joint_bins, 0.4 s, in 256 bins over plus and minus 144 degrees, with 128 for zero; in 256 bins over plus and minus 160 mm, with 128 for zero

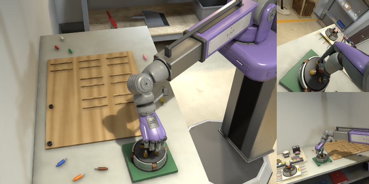R joints -17 85 137 36 -75 -76, 626 294 950, -1 -1 -100, 5 100 -1, 0, tips 12 36 121, 16 62 122, 7 32 78, -8 29 70, -16 30 60. Torso joints 705. Base. Camera 997 916 1847, -32 -67 -67, -90 43 0

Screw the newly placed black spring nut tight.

129 128 165 130 115 112 0 129 129 128 128 128 128 128 127 125 128 127 125 128 128 127 128 128 128 128
